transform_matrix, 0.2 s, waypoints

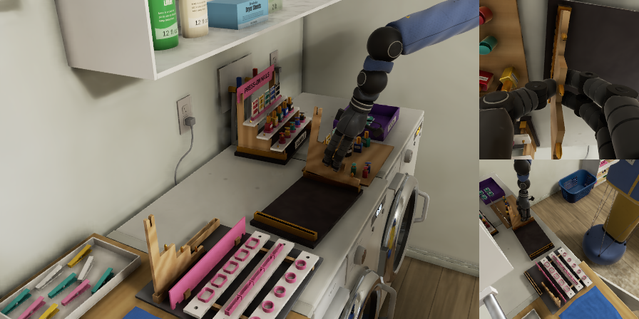R 838 -324 92, 30 8 -95, -1 100 9, 1, tips 0 -13 175, 15 12 178, -15 10 177. Camera 431 815 720, 48 -75 -46, -85 -53 -4
matrix: -0.954 -0.007 0.300 0.838 0.019 0.996 0.083 -0.324 -0.300 0.085 -0.950 0.092; gripper: 0.001; thumb: 0.000 -0.013 0.175; index: 0.015 0.012 0.178; middle: -0.015 0.010 0.177

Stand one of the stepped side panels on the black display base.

matrix: -0.962 0.022 0.273 0.840 0.042 0.997 0.067 -0.324 -0.270 0.076 -0.960 0.091; gripper: 0.000; thumb: 0.000 0.007 0.165; index: 0.015 -0.007 0.169; middle: -0.015 -0.006 0.170
